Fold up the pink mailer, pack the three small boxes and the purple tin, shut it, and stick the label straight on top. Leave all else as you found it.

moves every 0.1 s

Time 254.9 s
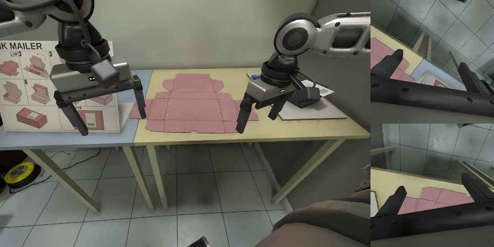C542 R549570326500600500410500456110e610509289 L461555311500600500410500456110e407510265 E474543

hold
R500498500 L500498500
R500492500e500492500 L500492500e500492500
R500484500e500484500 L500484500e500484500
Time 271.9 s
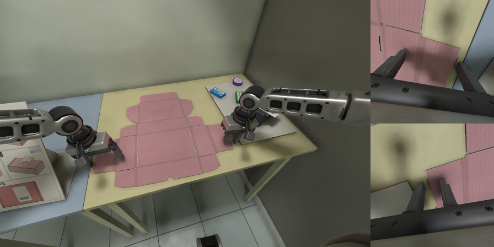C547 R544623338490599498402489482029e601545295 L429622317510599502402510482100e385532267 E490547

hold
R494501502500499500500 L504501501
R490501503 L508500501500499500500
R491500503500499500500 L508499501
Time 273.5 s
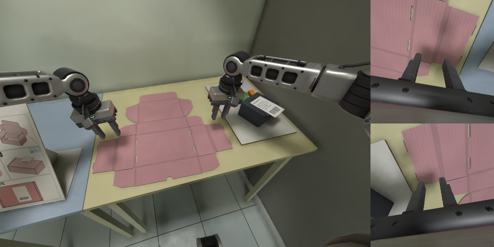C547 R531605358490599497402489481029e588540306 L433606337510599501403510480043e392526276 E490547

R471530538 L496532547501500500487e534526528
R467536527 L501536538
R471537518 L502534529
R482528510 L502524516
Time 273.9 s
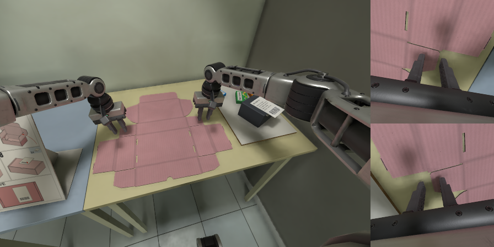C547 R520619368490599497402489481029e566547312 L433619350511599502403511480030e407538286 E490547

R492517503 L501514506
R495507500 L504506502
R492502499 L508503501
R494500499 L506500501
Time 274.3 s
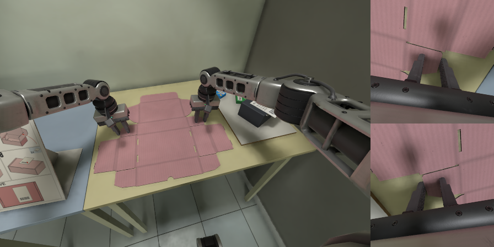C547 R516623369490600498402490481029e561550312 L435623352510600502402510480031e410541287 E490547

R496499499 L504498501
R495493499 L505493501
R494487498 L506487501
R491481497 L509481501
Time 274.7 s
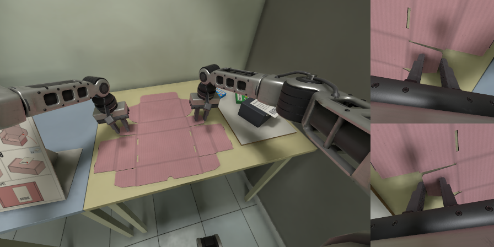C547 R516620368491600498402491481030e561548312 L435620352509600502402509480031e410540287 E490547

R488479497 L512479502
R484480496 L516480503
R485485497499499502511 L515485503500501498509
R498498499499499505500 L502498500500501495500
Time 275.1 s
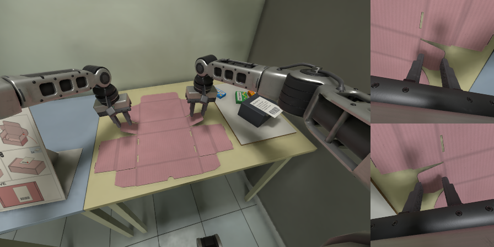C547 R511612368490599498403490480040e561545313 L440612353510599502402511481040e410535288 E490547

R513512503499500507511 L487512497501500493517e488506494
R513521502499501507500 L487521497502499493500
R500523500499500507500 L500522500502500493500
R491513498e494505500 L509513502
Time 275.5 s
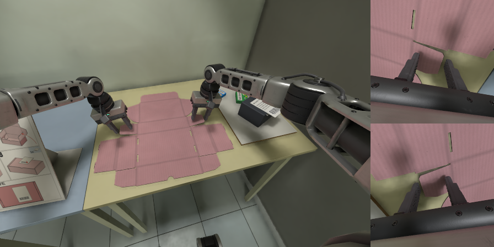C547 R515620368480598496404480481050e564549311 L436620352520598504404520481050e407540286 E490547

R488498498499500502490 L512498503500500498490
R487485497500500502500 L513485503501500498500
R480480495499499505490 L520479503501501495489
R475481494498499507500 L525480504501501493500
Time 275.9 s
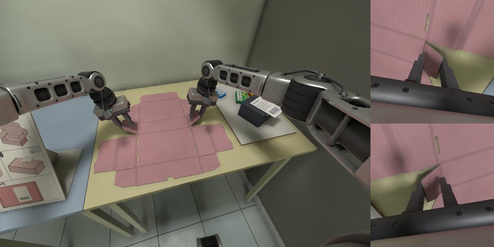C547 R509614367476597495405476481030e564548312 L442614354524597504405524481030e407539286 E490547

R477483495498500507500 L523483504501500493500
R475488494499500507500 L525488505502500493500
R475494495499500507500 L525495505502500493500
R476502495498500507500 L524502505501500493500
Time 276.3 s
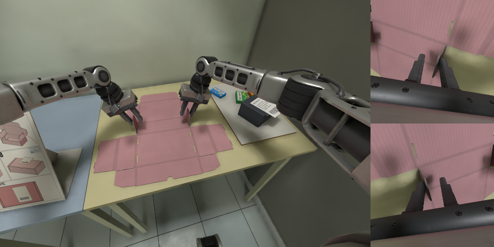C547 R499610365467594493408466482030e562548312 L452610356533594507408534482030e409539287 E490547

R478506496498500507500 L522506505501500493500
R481510496499500506500 L520510504501500494500
R483513497499500505500 L517513503501500495500e509509502
R486515497499500505500 L513515502501500495500e509510503
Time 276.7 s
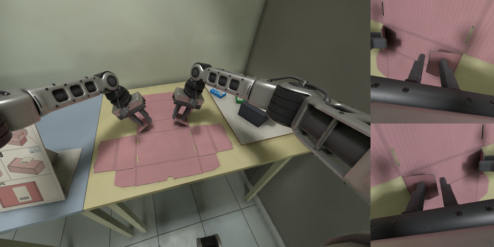C547 R491614363459591491411458483030e557551312 L460614357541591508411542483030e413543288 E490547

R490516498499500505500 L509516502501500495500
R494515498 L506515502
R497513499 L504513501
R498508500 L502508500
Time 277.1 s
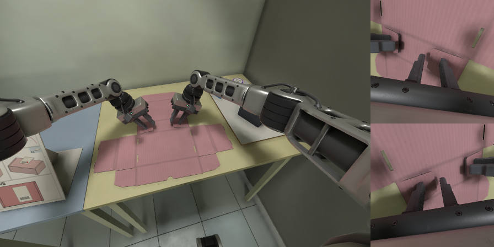C547 R488619363455589491413455483030e554555311 L462619358545589509413545483030e416547289 E490547

R499505500 L501504500
R502497500500500499500 L499496499500500501500
R506488501500500498500e510490504 L495487499499500502500
R513479503501500495500 L487479497499500505500
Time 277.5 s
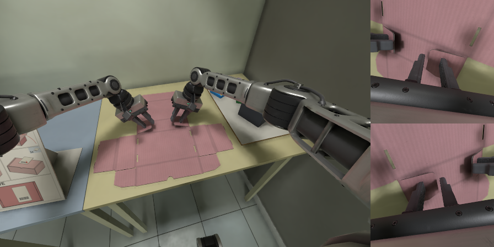C547 R490616363458590491411457483030e555553311 L461615357542590508411543483030e415545288 E490547

R520478504502500492500 L479478496499500508500
R526485506502500489500 L473485495498500511500
R528492506502500488500 L472492494497500512500
R519496504502500492500 L482497496498500508500
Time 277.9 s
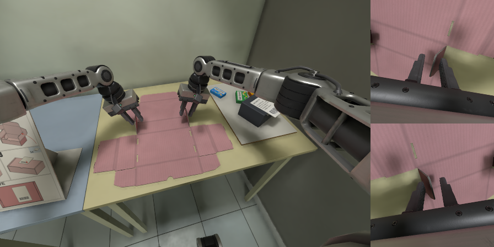C547 R501610365472596494406472481030e560547313 L450610355528596506406528482030e410538288 E490547

L493499499
L499500500
hold
hold
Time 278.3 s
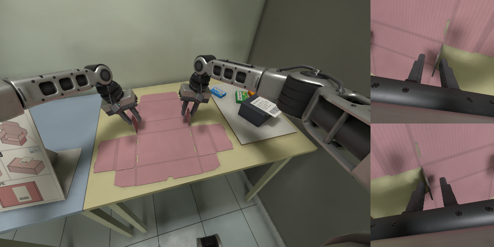C547 R501610365473596495406473481030e561546313 L450610355527596505406527482030e410537288 E490547

hold
R503500488500500499500 L502501488500500501500e491492496
R508500475500500498500 L502501473499500502500
R517502460501500496500 L499501457499500504500
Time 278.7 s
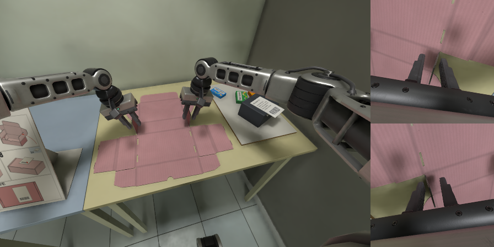C547 R504610358475597495405475481030e566546312 L450610348525597505405525481030e406535286 E490547

R524504451501500495500 L495503446499500505500
R531505447500500495500e548495485 L490505440499500505500e466485474
R536507448500500495500 L487507438499500505500
R537509450501500494500 L486509439498500506500
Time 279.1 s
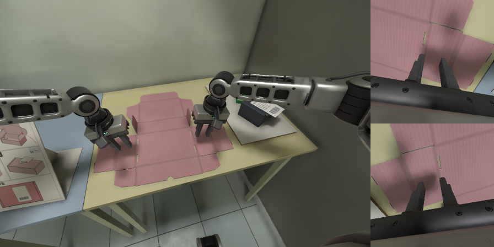C547 R517612336483598497403483481030e587544305 L445612322517598504403517481030e391529275 E490547

R534513451500500494500 L488512442498501506500
R526519459500500495500 L492519452498501505500
R516523469500500496500 L497524465498500503500e495505494
R507520482e504505495 L500520481499500502500e500505500
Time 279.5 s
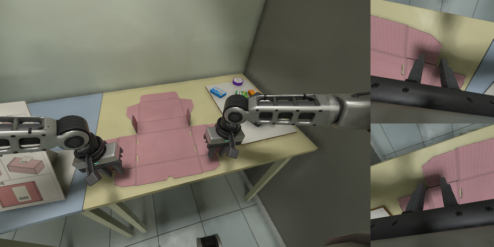C547 R527620320490599498402489481030e598546298 L442620304511599502402511481030e385529268 E490547

R502513493 L501512494
R496506499 L505506500
R493503499 L507503501
R494500499 L506500502
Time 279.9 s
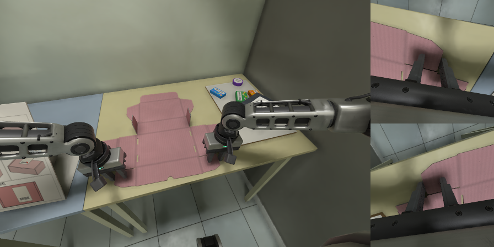C547 R526623319490600498402490481031e597548298 L444623304510600502402510481030e386531269 E490547

R495499499 L504498501
R495493499 L504493501
R494486499 L506487501
R491481499 L509481502
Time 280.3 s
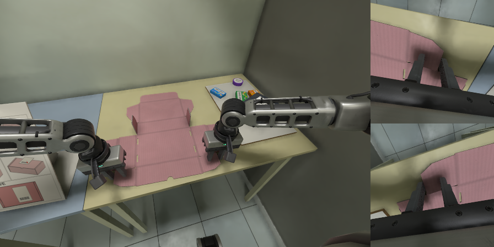C547 R525620319491600498402491481031e596547299 L444620304509600502402509481031e386530269 E490547

R487479498 L512478503
R484480497 L515479503
R484484497500499503509 L515485503500500497509
R497498499499500505500 L501498501501500495500
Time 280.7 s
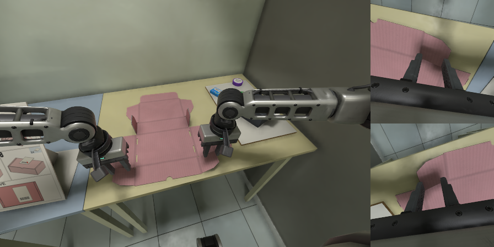C547 R521612318490599498402490481040e595544301 L449612305510599502402511481040e387527270 E490547

R513511503499500507517 L486511498501500493510
R513520503499500508500 L488520497502500492500e488508484
R501523500499500507500 L500523500502500493500e497511495
R492513499499500504500 L508513503
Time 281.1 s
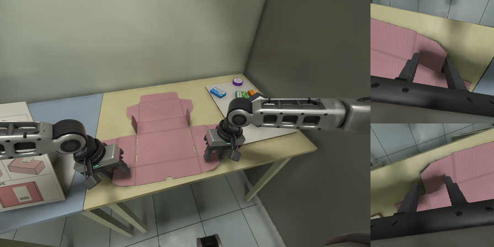C547 R524621319480598496404480482050e600547296 L446621304520598504404520481050e383531265 E490547

R487498498499500502490 L512498502500500498490
R487485498500500502500 L513485502501500498500
R481478496499499505481 L519478503501501495489
R473479494499499508500 L526479505502501492500
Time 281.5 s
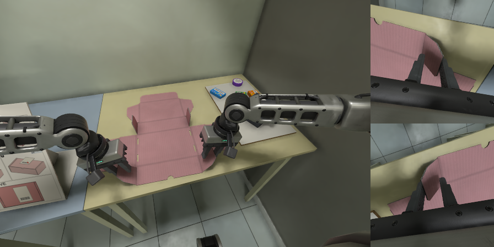C547 R519614318477597495405477481030e598547297 L451614305523597504405523482030e384530266 E490547

R476485495498500508500 L524484505501500492500
R475488494498500508500e493499506 L525488505502500492500
R475494495499500507500 L525494505502500493500e506501508
R475500496499500507500 L524501505501500493500e507504509
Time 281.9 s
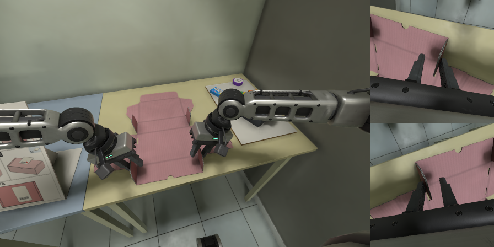C547 R508610316467594493408466482030e595546300 L461610307533594507408534482030e386529269 E490547

R478505495499500507500 L523505505501500493500e508508509
R480510495499500507500 L520510504501500494500e506510507
R483513497499500506500 L517513503501500494500
R487515498499500505500 L513515502501500495500
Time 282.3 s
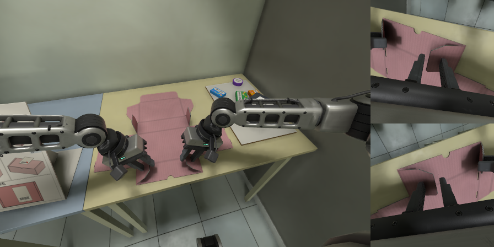C547 R500614314458590492411457483030e592551301 L470615309542591508411542483030e389534272 E490547

R491516498499500504500 L510515502501500496500
R494515498 L506515501501500497500
R496514499 L503513501
R498508500 L501508500
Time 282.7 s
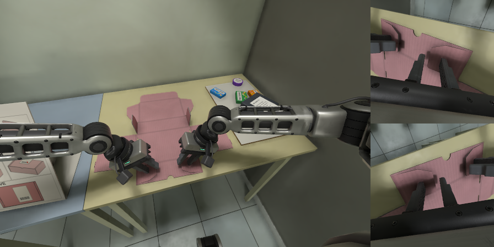C547 R498619315456589492412455483030e590554301 L472619309545589509413546483030e390539274 E490547

R499505500 L501504500
R502496500 L498496500499500501500
R506487501500500498500 L494486499499500502500
R513480503501500495500 L487479498499500505500
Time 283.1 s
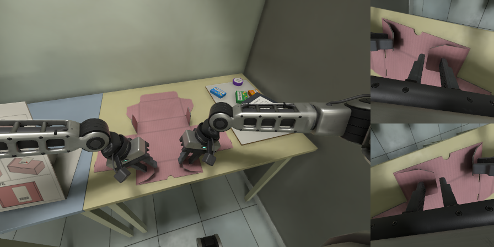C547 R500616314458590492411457483030e591553300 L470615309542590508411543483030e390537273 E490547

R519479504502500492500 L480479496499500508500e492479494
R526485506502500490500 L474485495498500511500e494480495
R528491506502500488500 L472491494497500512500e495483496
R519496504501500492500 L481496496498500508500
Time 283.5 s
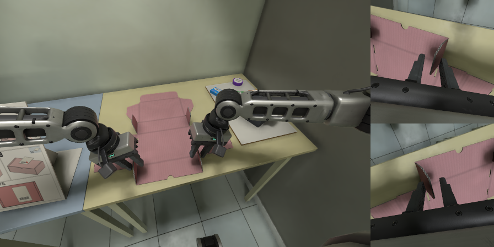C547 R510610317472596494406471482030e594547300 L459610307528596506406529482030e387529270 E490547

hold
hold
hold
hold
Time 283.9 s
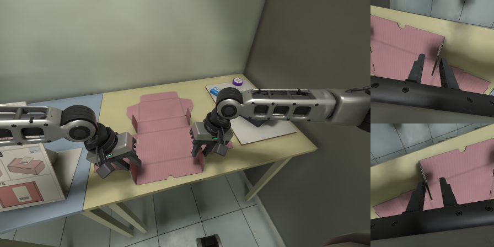C547 R511610317473596494406472482030e594546300 L459610307527596505406528482030e387528270 E490547

hold
R498489499501497499500 L500502500504499503500
R495479498502492499507 L499504500509499506495
R488479497504480498500 L498506501516498510500
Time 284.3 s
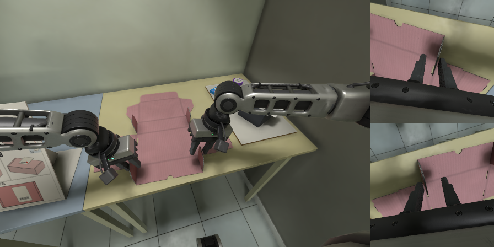C547 R510605316474596494407473476036e593544301 L459611307523597512405525483025e387528271 E490547

R483487496505467496510e475490517 L497508501522496513496
R479497495506459495500e467492519 L498509502527496514500
R477505493507456495513 L498509503529496515497
R477514493508455495500 L498508504528495515500
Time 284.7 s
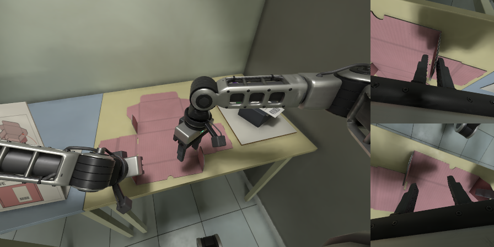C547 R501603314485598491433483428059e581542309 L457615307502589546402511484018e392535275 E490547

R478520493508455495513 L499507504526496513500
R483526494507455495500 L500505502520497510500
R489529496507456495508e472506505 L499503501514498507482
R494530498506462496500e478505503 L500501501507499504500
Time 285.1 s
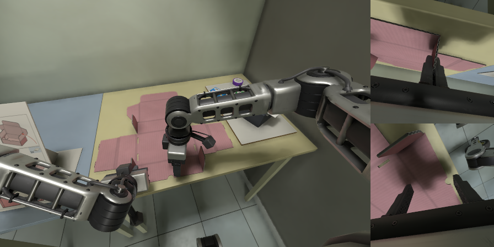C547 R494615312498600497499497400080e566544313 L457616308487569571402501481002e400547280 E490547

R496528500505471497500
R499523500503483499500
R500515500 L499502502499500500500
R500507500 L499501504492500499500e497488501
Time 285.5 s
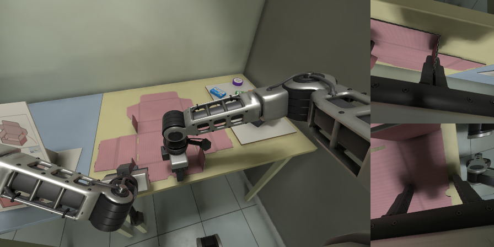C547 R493623312500600501520501402079e562547313 L457616308486570570402500481002e401547280 E490547

R500506500 L498499506484500497500e491478499
L497498509474500495500e487471496
L497498510466499494500e485481492
L496499512463499493500e489498491
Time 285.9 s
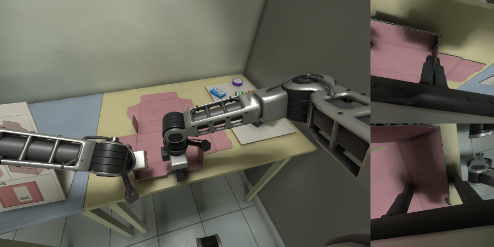C547 R493623312500600502520502402080e562547313 L457615312492593535402499482002e396537279 E490547

R500504500498500499482 L496500512461498492500e497510496
R500503503 L496503511462498492500e511512507
R499503505497500500474 L497504510464499493500
R499503508498501500500 L498505509470499494500
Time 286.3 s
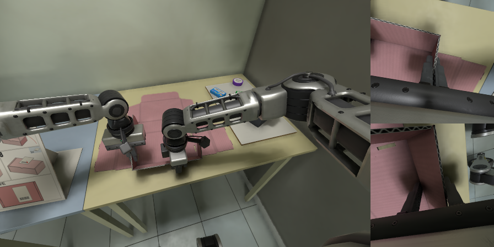C547 R492623314500600502520502402042e562547313 L456614315503599487402500482002e399541280 E490547

R499503507498501499490 L499505508476499496500
R498502511499500499480 L499505506484499497500
R498502512499500500490 L500504504491499499522
R499501510497501500490 L501502503499500500500
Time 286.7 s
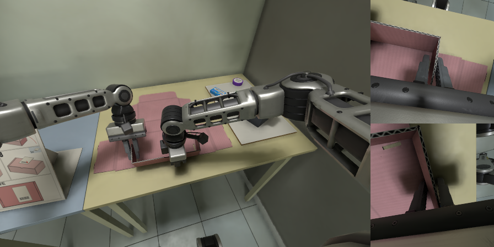C547 R491623319500600502520502402021e561547313 L456616317508590458402500480024e409545286 E490547

R499501510497501499490 L500500503502501500513
R499501505498501499492 L497487512504505499500
R500502502499501500494 L495473524505512498510
L494467533506521497500
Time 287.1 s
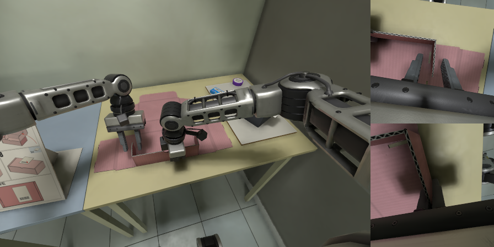C547 R491623321500600501520501402003e560547313 L454608324505592462400502493037e410542287 E490547

R500502500499501500495 L493470537507529495513
R500504500 L492479536509536494500e516483509
R501506499 L493489534511541493514e513487508
R501508499 L493497533511544493500e511493506
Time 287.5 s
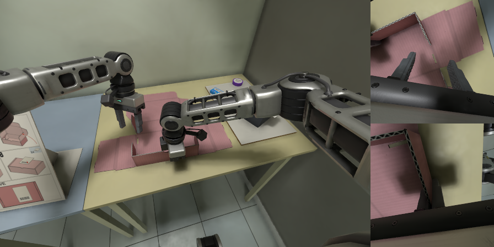C547 R491623321500600501520501402002e560547313 L451600339497597475412509546064e417535291 E490547

R501510499 L493500533511545493513e506497502
L493504533511545493500e504500501
L492508532511544493509e502503501
L493509528510538494500
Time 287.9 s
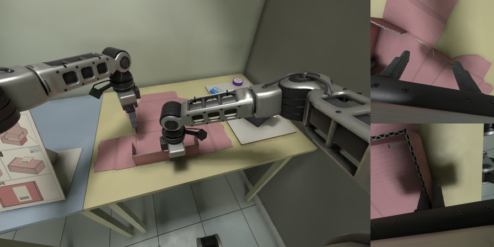C547 R491623321500600501520501402002e560547313 L448602353497600494459504591086e419536292 E490547

L494507523508531494500
L496505514505519497500
L499502506502507499500
hold
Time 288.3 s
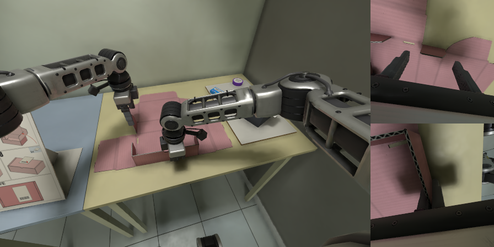C547 R491623321500600501520501402002e560547313 L447603357500600500481500598086e419537292 E490547

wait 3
L499502501
hold
hold
L500501501
hold
hold
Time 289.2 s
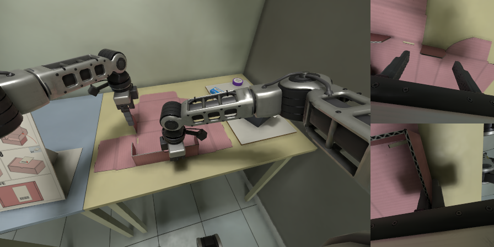C547 R491623321500600501520501402002e560547313 L447603358500600500480500598086e419537292 E490547

L500514499
L500527498
L500533497500499500500
L500530496
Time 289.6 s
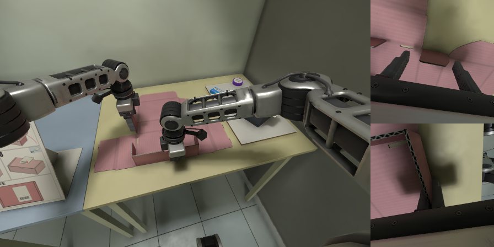C547 R491623321500600501520501402002e560547313 L447612356500600500480500598086e420542292 E490547

L501516492
L502500488
L503490486499500500500e484491495
R501511499 L504488483497500500500e487489497
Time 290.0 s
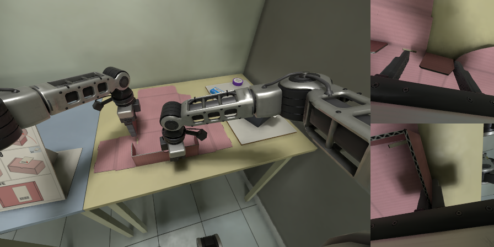C547 R491623321500600501521501402002e560547313 L447614353500600502479498598087e415542290 E490547

L505489480
L505492477496500499495
L505495476495500499500
L505498476494500499496
